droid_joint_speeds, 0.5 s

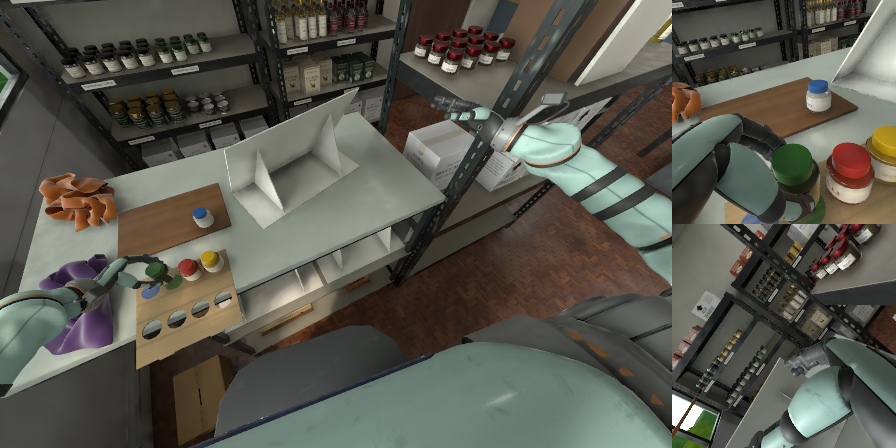R joints -11 74 15 112 -52 21 -139, 462 -375 339, 42 90 10, 89 -40 -22, 81, tips 13 -10 103, 18 89 104, 3 90 105. L joints -1 58 -11 110 75 -45 50, 427 312 57, 9 -58 -81, -99 -15 0, 40, tips 13 -13 104, 18 -65 105, 3 -65 105. Torso joints 326. Base. Camera 88 -23 585, 54 -18 -82, -30 -95 2

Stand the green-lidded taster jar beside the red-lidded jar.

[0.00, 0.00, 0.00, 0.00, 0.00, 0.00, 0.00, 0.00, 0.000, 0.000, 0.000, 0.000, 0.000, 0.000, 0.000, 0.000, 0.000, -0.02, -0.08, -0.05, -0.06, -0.07, 0.07, -0.07, 0.69, 0.000, 0.000, 0.000, 0.000, 0.000, 0.000, 0.000, 0.000, 0.000, 0.000, 0.000, 0.000, 0.000]
